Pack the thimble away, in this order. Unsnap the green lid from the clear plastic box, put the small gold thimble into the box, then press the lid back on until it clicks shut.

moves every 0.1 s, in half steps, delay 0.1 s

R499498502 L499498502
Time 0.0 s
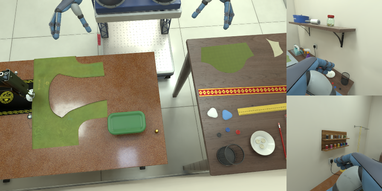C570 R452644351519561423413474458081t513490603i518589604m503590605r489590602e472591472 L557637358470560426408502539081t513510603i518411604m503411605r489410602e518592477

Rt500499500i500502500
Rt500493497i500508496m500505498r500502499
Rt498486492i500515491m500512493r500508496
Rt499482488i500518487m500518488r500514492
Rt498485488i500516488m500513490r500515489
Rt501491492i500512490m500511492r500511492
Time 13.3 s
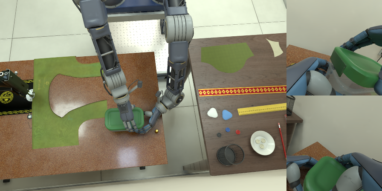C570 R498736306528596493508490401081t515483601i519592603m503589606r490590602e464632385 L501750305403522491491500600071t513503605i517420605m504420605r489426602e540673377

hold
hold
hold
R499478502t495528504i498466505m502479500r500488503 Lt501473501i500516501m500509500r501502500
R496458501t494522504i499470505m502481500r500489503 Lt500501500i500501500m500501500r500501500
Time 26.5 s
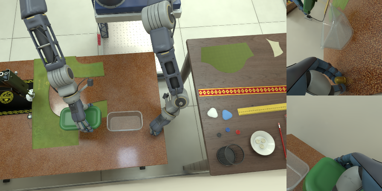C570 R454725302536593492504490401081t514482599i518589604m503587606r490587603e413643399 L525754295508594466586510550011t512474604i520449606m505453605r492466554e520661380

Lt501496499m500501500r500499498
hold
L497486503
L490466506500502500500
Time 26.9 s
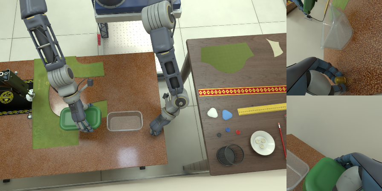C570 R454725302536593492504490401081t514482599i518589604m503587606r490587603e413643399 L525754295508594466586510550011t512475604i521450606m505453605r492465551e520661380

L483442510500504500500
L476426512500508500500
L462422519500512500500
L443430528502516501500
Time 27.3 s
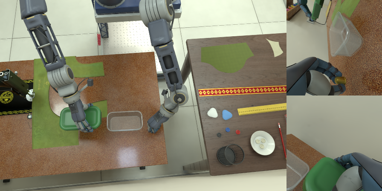C570 R454725302536593492504490401081t514482599i518589604m503587606r490587603e413643399 L521743296507594466588510547011t512475604i521450606m505453605r492465551e518653383

L426452534502520501500
L417476537500522500500e459476520
L417494537500522500500e460490516
L424502535502520501500e468496512
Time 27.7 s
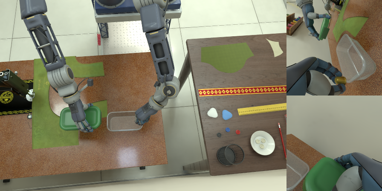C570 R454725302536593492504490401081t514482599i518589604m503587606r490587603e413643399 L506733303502594465593510534011t512475604i521450606m505453605r492465551e511643388

L436506530502518501500t502495500i499504499e475500510
L448502523500516500500
L464502517499510502500
hold
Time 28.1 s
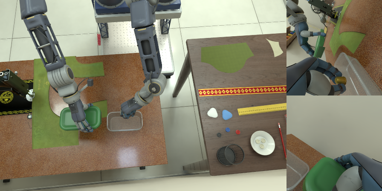C570 R454725302536593492504490401081t514482599i518589604m503587606r490587603e413643399 L491734309498594466597510521011t512475605i521450606m505454605r492465551e505642391

hold
hold
hold
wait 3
L501516496
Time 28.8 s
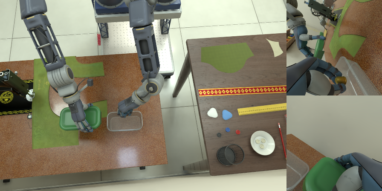C570 R453725302536593492504490401081t514482599i518589604m503587606r490587603e413643399 L489734310496594466598511519011t513475605i521449606m505454605r492465551e504642391

L501534490
L500544485
L500546485
L500544485
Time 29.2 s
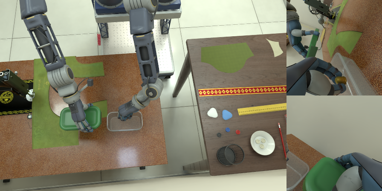C570 R454725302536593492504490401081t514482599i518589604m503587606r490587603e413643399 L489742307496594466598511519011t513475605i521449606m505454605r492465551e505648388

L499538487
L499532489
L500526492
L500518494
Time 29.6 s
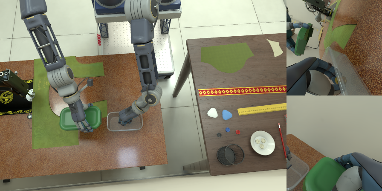C570 R454725302536593492504490401081t514482599i518589604m503587606r490587603e413643399 L489750304496594466598511519011t513475605i521449606m505454605r492465551e506656385

L499512496
L500506500
hold
hold
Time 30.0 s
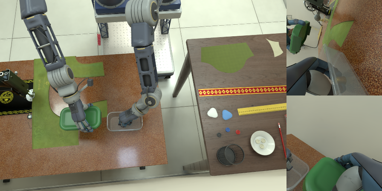C570 R454725302536593492504490401081t514482599i518589604m503587606r490587603e413643399 L489753303496594466598511519011t513475605i521449606m505453605r492465551e506660384

hold
Lt501498499i499502499m500499500
Lt500499500i500501500m500501500
Lt500502500i500498500m500498500
Lt500504500i500496500m500496500
Lt500509500i500490500m500488500r500500501
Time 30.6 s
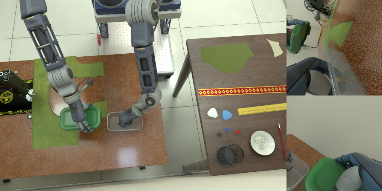C570 R454725302536593492504490401081t514482599i518589604m503587606r490587603e413643399 L489753304496594466598511519012t513475605i521449606m505453605r492465551e506660384

Lt500506499i500492499r500501503
Lt500502499i500495499
Li499500499r500501503
Lr500500502
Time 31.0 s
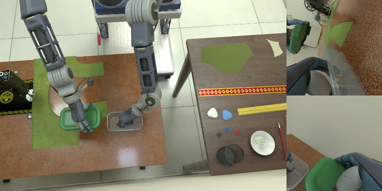C570 R454725302536593492504490401081t514482599i518589604m503587606r490587603e413643399 L489753304496594466598511519028t512482604i521440605m505442605r492466553e506660384

hold
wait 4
L501488504
L501472511
L502452517
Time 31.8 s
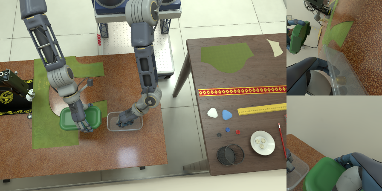C570 R454725302536593492504490401081t514482599i518589604m503587606r490587603e413643399 L489752304496594466598511519027t513481604i520441605m505441605r492466555e506659384

L502438523
L507424529e491436526
L516414531e495428534
L538420529501496502500e511434528
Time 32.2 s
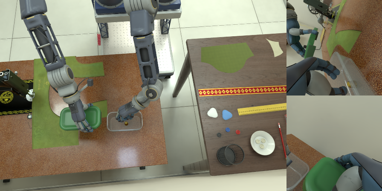C570 R454725302537593492504490401081t514482599i518589604m503587606r490587603e413643399 L489740308496594466598511519027t513481604i520441605m505441605r492466555e505647388

L566438522502492507500
R514498502 L587458515504490509500
R538502504498500501500 L597472510503488511500
R564504507494500500500 L597480508503488511500
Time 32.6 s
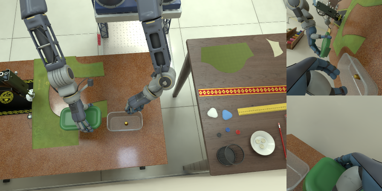C570 R455725303536593492504490401081t514482599i518589604m503587606r490587603e414643399 L502726313494594467596515524027t513481604i520441605m505441605r492466555e511635392

R582506510492500500500 L590482506504490509500
R591508510492500500500 L577484507502492509500
R591506510490500499500 L565488505502492507500
R582506510492500500500 L553490504502492507500
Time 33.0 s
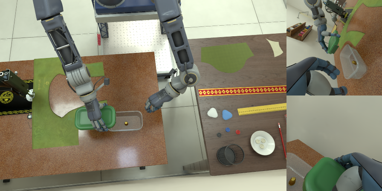C570 R471727304536592488504485401081t514482599i518589604m503587606r490587603e430635393 L521723314489594468592521532027t513481604i520441605m505441605r492466555e522633391

R572506509493500502500 L543490503501494504500e518506495
R560504508494500500500 L528494504
R546502504494500500500
R528502504
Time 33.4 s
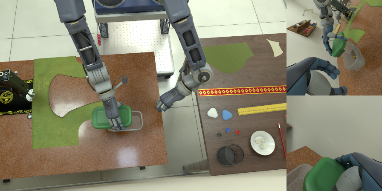C570 R487729305536591482504479402081t514482599i518589604m503587606r490587603e447631388 L530721314488594469590524536027t513481604i520441605m505441605r492466555e527634390

R514498504
R501498502
L499496502
L499496502499500502500
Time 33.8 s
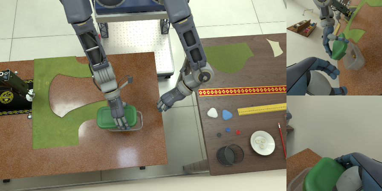C570 R491729305536591481504478403081t514482599i518589604m503587606r490587603e451630388 L531721314488594469590524536027t513481604i520441605m505441605r492466555e527634390

hold
hold
R501498502
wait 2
L499498502
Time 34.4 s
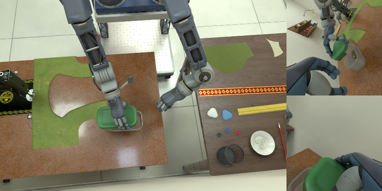C570 R491729305536591481504478403081t514482599i518589604m503587606r490587603e451630388 L531721314487594469590525536027t513481604i520441605m505441605r492466555e527634390

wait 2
R510502503499500498500 L499498502
R520506503
R528512504499500498500
R528514504497500497500
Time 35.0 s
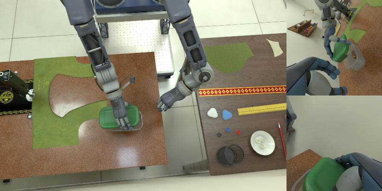C570 R494730305537591481504477403081t514482599i518589604m503587606r490587603e452631387 L531721314487594469590525536027t513481604i520441605m505441605r492466555e527634390

R520518503
R510520503
R504520501 L499498502
R502518501499500502500
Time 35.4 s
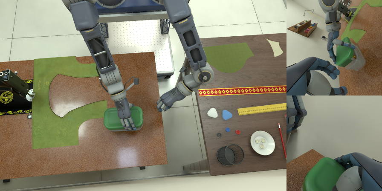C570 R498735306538590480504476403081t514482599i518589604m503587606r490587603e456634384 L530721314487594469590525536027t513481604i520441605m505441605r492466555e527634390

R506516502500500506500
R510516503499500510500
R507514504500500508500
R501512502498500506500
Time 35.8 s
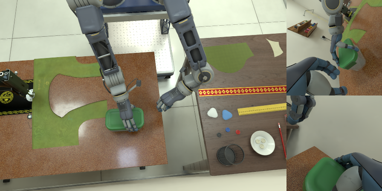C570 R499739306534592479505476403081t514482599i518589604m503587606r490587603e460636383 L530721314487594469590525536027t513481604i520441605m505441605r492466555e527634390

R501506498499500504500
R501500496
R500498494504500501500
R500500492508500500500
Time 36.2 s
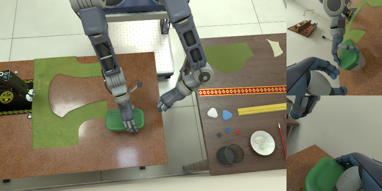C570 R499741305532593480506477403081t514482599i518589604m503587606r490587603e462637382 L530721314487594469590525536027t513481604i520441605m505441605r492466555e527634390

R500502494510500501500
R499502496510500501500
R501504498510500501500
R501504498510500501500
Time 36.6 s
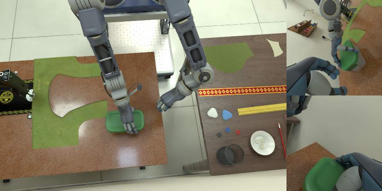C570 R499742303531594487506484401081t514482599i518589604m503587606r490587603e461638381 L530721314487594469590525536027t513481604i520441605m505441605r492466555e527634390

hold
hold
hold
R499500502t496516504i499478504m501487500r501493501
R499506502t495517504i499477504m501486500
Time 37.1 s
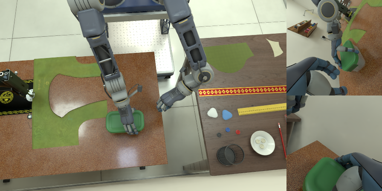C570 R499742303531594490506488401081t514482599i518589604m503587606r490587603e461639381 L530721314487594469590525536027t513481604i520441605m505441605r492466555e527634390

R502510501i499476504
R501510502t495518504r500492502
R499514502
R499520504
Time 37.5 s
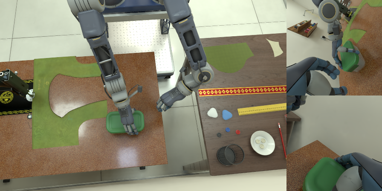C570 R499743303531594490506488401081t514482599i518589604m503586606r490587603e461640381 L530721314487594469590525536027t513481604i520441605m505441605r492466555e527634390

R501522504
R501526504t499528506i499479504m500489500r499497501
R501530504
R499498502
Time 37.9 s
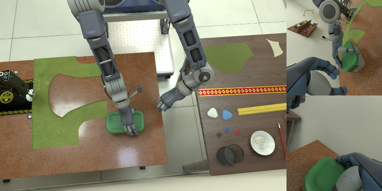C570 R499744303531595490506488401081t516482599i519589604m503586606r490587603e461640380 L530721314487594469590525536027t513481604i520441605m505441605r492466555e527634390

hold
R501500502
R501500504
hold
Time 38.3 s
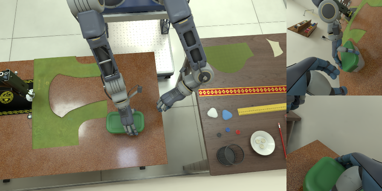C570 R499743303531595491506488401081t517484600i518591604m502588606r489588603e461640381 L530721314487594469590525536027t513481604i520441605m505441605r492466555e527634390

hold
R501498504500500500500t499521505i499484504m501491500r501497501
R501496504t499505502i500495502m500497500r500499500
Rt500498499i500501500m500501500r500501500
Rt499496498i500502499m500503499r500503499
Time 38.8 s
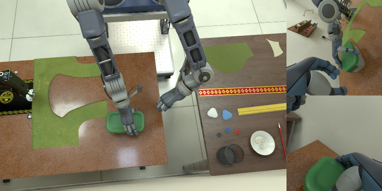C570 R499743303531595491506489401081t517483600i518593603m502589605r489590602e461640381 L530721314487594469590525536027t513481604i520441605m505441605r492466555e527634390

Rt501495497i500505497m500506497r500506497
R499494502t497489492i500512491m501517489r500515490
R493478504t496489490i500514489m501514491r500513491
R486458506t493494493i500510491
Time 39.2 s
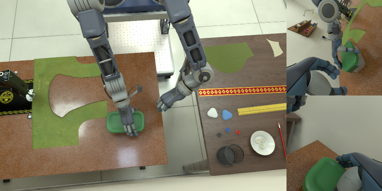C570 R499742303531595491506488401081t517476596i518600599m502600600r489599597e461639381 L530721314487594469590525536027t513481604i520441605m505441605r492466555e527634390

R472440511498500499500t497499499i500503497r500504497
R462430517496500501500t499503503
R450430524491500502500t501503503
R445434528489500501500i500499501
